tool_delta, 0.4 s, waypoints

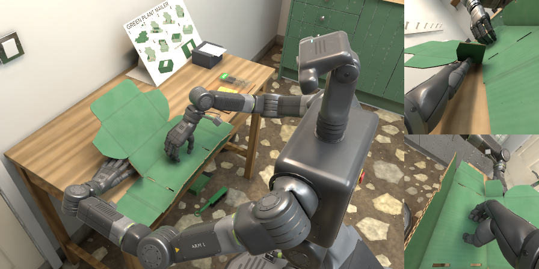R -72 910 853, 0 100 0, -74 0 -67, 40, tips 15 18 124, 21 72 125, 4 74 125, -13 76 121, -28 78 109. L -286 949 748, 16 90 40, -35 43 -83, 29, tips 56 -103 75, 26 -141 100, 4 -154 101, -18 -145 98, -40 -123 85. Base. Camera 1767, 0 69 73, 100 0 0

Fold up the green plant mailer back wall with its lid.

R501498514502500500508t499501500i500511501m500508502r500500500l500500500 L535494480501501500501t501499498i502495494m500501501r500500500 B500500500
